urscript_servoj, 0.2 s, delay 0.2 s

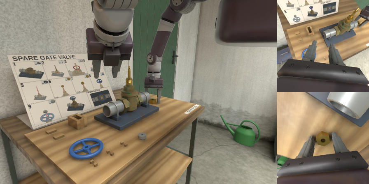R joints 1 73 21 63 0 22 50, 502 -200 28, 0 0 -100, 77 63 0, 54. L joints 28 20 50 117 127 49 -8, 389 209 235, 60 -36 -71, -52 -85 -1, 38. Torso joints 870. Base. Camera 46 492 297, 60 -75 -26, -78 -63 2
servoj([0.0244, 1.2814, 0.3737, 1.1053, -0.0085, 0.3801, 0.8693]) # right
rq_move(110) # right
servoj([0.4839, 0.3407, 0.8671, 2.0507, 2.2097, 0.8484, -0.1431]) # left
rq_move(152) # left
set_torso([0.870])
set_base([0.000, 0.000, 0.0000])

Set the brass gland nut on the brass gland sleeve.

servoj([0.0228, 1.2600, 0.3812, 1.1241, -0.0105, 0.3702, 0.8508]) # right
rq_move(197) # right
